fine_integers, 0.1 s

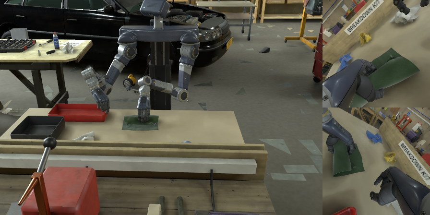R 493 -299 927, 0 1 -100, 70 71 1, 11, tips 15 28 124, 15 65 125, 7 43 74, -10 40 66, -21 40 59. L 424 -90 842, 7 0 -100, -100 -1 -7, 48, tips 15 -15 124, 21 -78 125, 4 -79 125, -13 -79 121, -28 -81 110. Base. Camera 2168 138 1744, -90 -5 -43, -5 100 -1
49293,-29857,92737,11975,29033,94,1096,1529,2849,12450,1506,6543,12519,662,4347,7403,-989,3999,6583,-2116,3950,5905,42442,-8986,84224,-21979,21776,-737,4812,1495,-1544,12429,2095,-7824,12524,393,-7887,12521,-1251,-7878,12134,-2797,-8100,10964,0,0,0

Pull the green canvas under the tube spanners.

49304,-29861,92730,11976,29034,95,1122,1537,2861,12448,1490,6511,12515,655,4370,7357,-995,3990,6581,-2157,3962,5827,42465,-8983,84207,-21980,21782,-729,4535,1481,-1784,12406,2092,-7665,12515,400,-7823,12514,-1248,-7898,12136,-2794,-8119,10961,-3,22,1
